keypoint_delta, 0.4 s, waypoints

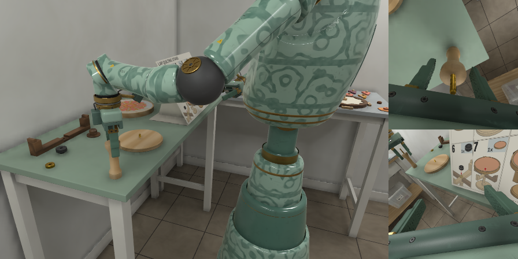R 117 327 1196, -81 35 -47, -43 18 88, 110. L -220 338 678, 0 100 0, 42 0 -91, 64. Base. Camera 434, 1 38 92, 100 -2 0

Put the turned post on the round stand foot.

R500500500 L501505500499500500499500500
